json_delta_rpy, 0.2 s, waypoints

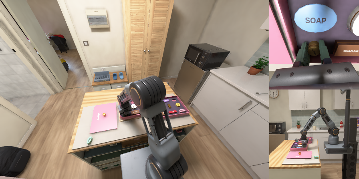R 451 119 935, 0 -1 -100, 17 -99 1, 26. Base. Camera 21 146 1581, 73 -18 -66, -24 -97 0

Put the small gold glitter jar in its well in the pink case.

{"arm": {"position": {"x": 0.1, "y": -0.1, "z": -3.9}, "grip": 0.39}}
